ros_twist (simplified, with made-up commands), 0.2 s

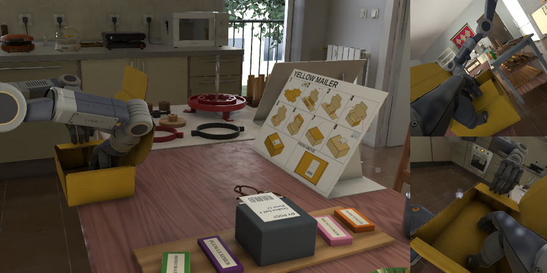R 523 26 770, -26 -1 -97, -13 99 3, 73, tips 15 3 124, 21 90 126, 4 90 125, -12 90 122, -27 92 108. L 489 179 838, 2 -52 -85, -3 85 -52, 38, tips 15 -17 124, 21 -69 125, 4 -72 125, -13 -68 122, -27 -70 109. Base. Camera 391 -1042 1219, 36 89 -30, 93 -37 1

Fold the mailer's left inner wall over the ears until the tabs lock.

right_twist: {linear: {x: 0.000, y: 0.000, z: 0.000}, angular: {x: 0.00, y: 0.00, z: 0.00}}
right_gripper: {position: 0.073}
right_thumb: {thumb_x: 0.000, thumb_y: 0.000, thumb_z: 0.000}
right_index: {index_x: 0.000, index_y: 0.000, index_z: 0.000}
right_middle: {middle_x: 0.000, middle_y: 0.000, middle_z: 0.000}
right_ring: {ring_x: 0.000, ring_y: 0.003, ring_z: -0.005}
right_little: {little_x: 0.000, little_y: 0.000, little_z: 0.000}
left_twist: {linear: {x: 0.000, y: 0.000, z: 0.000}, angular: {x: 0.00, y: 0.00, z: 0.00}}
left_gripper: {position: 0.041}
left_thumb: {thumb_x: -0.001, thumb_y: 0.011, thumb_z: 0.000}
left_index: {index_x: 0.000, index_y: -0.012, index_z: 0.000}
left_middle: {middle_x: 0.000, middle_y: -0.007, middle_z: 0.002}
left_ring: {ring_x: 0.000, ring_y: 0.000, ring_z: 0.000}
left_little: {little_x: 0.000, little_y: 0.000, little_z: 0.000}
cmd_vel: {linear: {x: 0.000, y: 0.000}, angular: {z: 0.00}}
